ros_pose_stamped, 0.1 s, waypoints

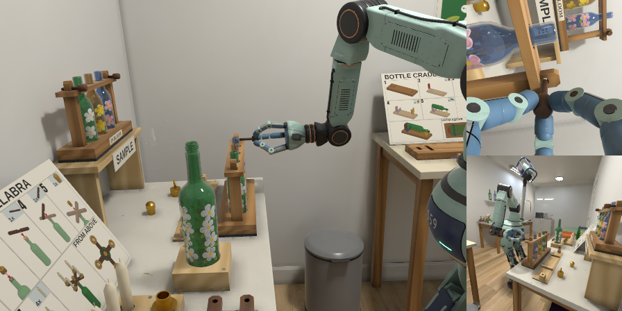R 442 -437 184, 100 0 -3, 3 -65 76, 11, tips 0 -15 145, 11 7 144, -12 7 145. Base. Camera 453 730 507, 6 -95 -31, -100 -4 -6
pose: {position: {x: 0.4424, y: -0.4372, z: 0.1838}, orientation: {x: 0.654, y: 0.300, z: 0.632, w: 0.288}}
gripper: {position: 0.0114}
thumb: {thumb_x: 0.0000, thumb_y: -0.0146, thumb_z: 0.1447}
index: {index_x: 0.0111, index_y: 0.0065, index_z: 0.1440}
middle: {middle_x: -0.0118, middle_y: 0.0067, middle_z: 0.1445}
base: {forward: 0.0000, left: 0.0000, turn_left: 0.000}

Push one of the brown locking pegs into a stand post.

pose: {position: {x: 0.4524, y: -0.4368, z: 0.1838}, orientation: {x: 0.654, y: 0.300, z: 0.632, w: 0.288}}
gripper: {position: 0.0000}
thumb: {thumb_x: 0.0000, thumb_y: 0.0042, thumb_z: 0.1333}
index: {index_x: -0.0099, index_y: -0.0056, index_z: 0.1290}
middle: {middle_x: 0.0118, middle_y: -0.0069, middle_z: 0.1266}
base: {forward: -0.0003, left: -0.0001, turn_left: 0.000}
